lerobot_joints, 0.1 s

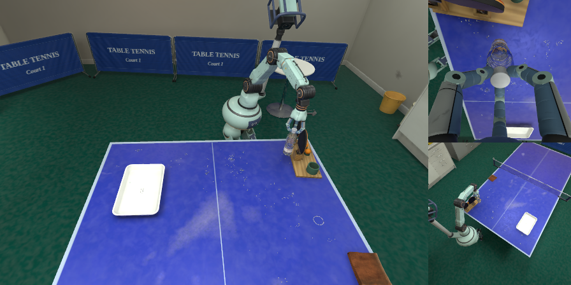R joints 21 22 78 4 72 42, 498 -187 320, 0 0 -100, 44 -90 0, 25, tips 0 -19 145, 18 11 146, -18 10 146. Torso joints 253. Base. Camera 1063 -1305 1178, -58 50 -65, 63 77 3
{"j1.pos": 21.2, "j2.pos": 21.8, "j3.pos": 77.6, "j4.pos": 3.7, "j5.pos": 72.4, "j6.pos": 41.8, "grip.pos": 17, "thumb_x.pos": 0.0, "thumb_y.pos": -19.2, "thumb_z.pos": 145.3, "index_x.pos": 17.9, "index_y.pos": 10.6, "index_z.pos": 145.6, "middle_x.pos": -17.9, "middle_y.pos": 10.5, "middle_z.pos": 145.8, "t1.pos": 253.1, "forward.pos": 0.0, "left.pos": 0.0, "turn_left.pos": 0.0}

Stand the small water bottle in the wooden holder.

{"j1.pos": 21.1, "j2.pos": 21.9, "j3.pos": 77.4, "j4.pos": 3.6, "j5.pos": 72.5, "j6.pos": 42.0, "grip.pos": 7, "thumb_x.pos": 1.0, "thumb_y.pos": -2.6, "thumb_z.pos": 136.7, "index_x.pos": -5.0, "index_y.pos": -3.7, "index_z.pos": 130.6, "middle_x.pos": 2.0, "middle_y.pos": 0.1, "middle_z.pos": 134.7, "t1.pos": 253.1, "forward.pos": 1.9, "left.pos": 1.1, "turn_left.pos": -0.1}
